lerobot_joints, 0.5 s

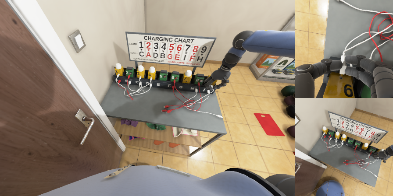R joints 105 60 -118 103 -74 3 43, 724 -476 95, 1 0 -100, 2 100 0, 4, tips 0 -15 158, 15 11 159, -15 13 160. Torso joints 701. Base. Camera 133 -5 710, 62 2 -79, 3 -100 -1
{"j1.pos": 105.2, "j2.pos": 59.9, "j3.pos": -117.7, "j4.pos": 102.8, "j5.pos": -73.7, "j6.pos": 3.4, "j7.pos": 43.0, "grip.pos": 3, "thumb_x.pos": 0.0, "thumb_y.pos": -14.6, "thumb_z.pos": 157.6, "index_x.pos": 15.2, "index_y.pos": 10.7, "index_z.pos": 159.2, "middle_x.pos": -15.2, "middle_y.pos": 13.0, "middle_z.pos": 159.6, "t1.pos": 701.4, "forward.pos": 0.0, "left.pos": 0.0, "turn_left.pos": 0.0}

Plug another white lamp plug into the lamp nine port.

{"j1.pos": 104.8, "j2.pos": 64.1, "j3.pos": -117.2, "j4.pos": 109.3, "j5.pos": -68.6, "j6.pos": -6.9, "j7.pos": 44.0, "grip.pos": 0, "thumb_x.pos": 0.0, "thumb_y.pos": -0.9, "thumb_z.pos": 148.6, "index_x.pos": 15.2, "index_y.pos": -0.4, "index_z.pos": 152.2, "middle_x.pos": -15.2, "middle_y.pos": 0.3, "middle_z.pos": 152.8, "t1.pos": 701.4, "forward.pos": 0.1, "left.pos": 0.0, "turn_left.pos": 0.0}
